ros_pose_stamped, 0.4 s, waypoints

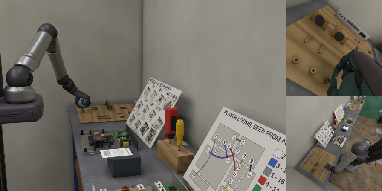R 389 467 851, 5 0 -100, 100 0 5, 0, tips 18 35 106, 19 53 108, 7 45 63, -10 42 57, -22 42 51. Base. Camera 216 -1545 1368, 27 94 -21, 96 -27 1
pose: {position: {x: 0.3891, y: 0.4675, z: 0.8514}, orientation: {x: 0.708, y: 0.706, z: 0.018, w: 0.017}}
gripper: {position: 0.0000}
thumb: {thumb_x: 0.0178, thumb_y: 0.0351, thumb_z: 0.1061}
index: {index_x: 0.0189, index_y: 0.0534, index_z: 0.1078}
middle: {middle_x: 0.0069, middle_y: 0.0446, middle_z: 0.0632}
ring: {ring_x: -0.0102, ring_y: 0.0417, ring_z: 0.0568}
little: {little_x: -0.0219, little_y: 0.0416, little_z: 0.0512}
base: {forward: 0.0000, left: 0.0000, turn_left: 0.000}

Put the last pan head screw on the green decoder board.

pose: {position: {x: 0.4080, y: 0.4060, z: 0.8899}, orientation: {x: 0.768, y: 0.640, z: 0.016, w: 0.013}}
thumb: {thumb_x: 0.0176, thumb_y: 0.0409, thumb_z: 0.1037}
index: {index_x: 0.0199, index_y: 0.0477, index_z: 0.1044}
middle: {middle_x: 0.0069, middle_y: 0.0452, middle_z: 0.0625}
ring: {ring_x: -0.0101, ring_y: 0.0424, ring_z: 0.0560}
little: {little_x: -0.0214, little_y: 0.0411, little_z: 0.0517}
